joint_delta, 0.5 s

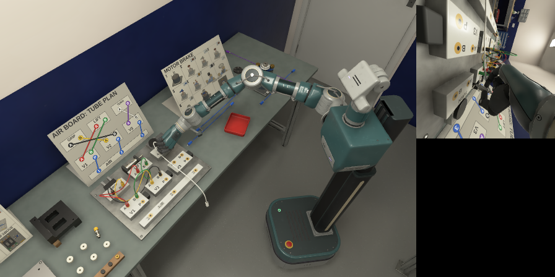R joints 96 32 -131 58 35 8 9, 814 -208 909, 80 -22 -55, 26 96 0, 2, tips 19 34 106, 20 56 107, 7 45 63, -10 43 56, -22 42 51. Torso joints 654. Base. Camera 684 702 2100, -7 -61 -79, -99 12 0

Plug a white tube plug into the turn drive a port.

R397517661474463463380498t499507497i500493497m500500500r500500500l501499501 B500500500
